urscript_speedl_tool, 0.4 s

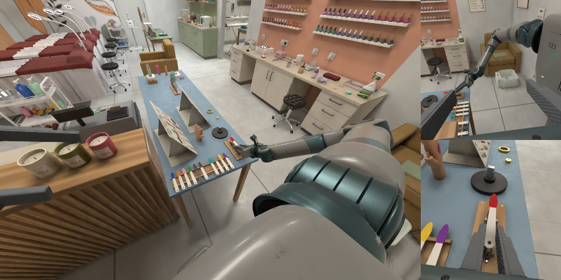R 194 705 614, -33 62 71, 91 0 42, 18. L -269 205 148, 89 35 29, 34 -10 -93, 128. Base. Camera 781, 0 72 69, 100 0 0

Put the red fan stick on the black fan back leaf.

speedl(in_tool([-0.048, 0.000, 0.034, 0.00, 0.00, 0.00]), a=5) # right
rq_move(231) # right
speedl(in_tool([0.000, 0.000, 0.000, 0.00, 0.00, 0.00]), a=5) # left
rq_move(0) # left
set_base([0.000, 0.000, 0.000])
